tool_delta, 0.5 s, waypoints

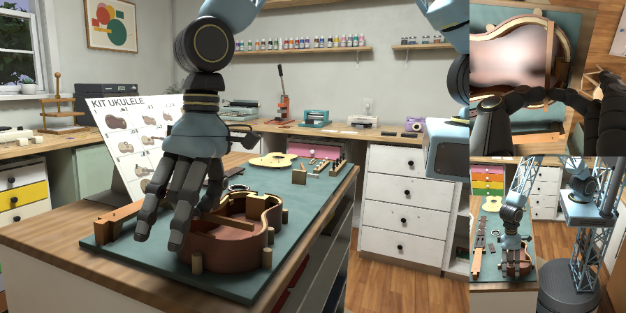R -61 223 525, -4 100 -8, -47 -9 -88, 3, tips 0 -16 157, 30 99 175, 0 11 159, -30 101 174. Base. Camera 307, 0 22 98, 100 -1 0

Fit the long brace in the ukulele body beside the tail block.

R501499506503504500497t500503498i500500500m500494497r500500500 B500500500
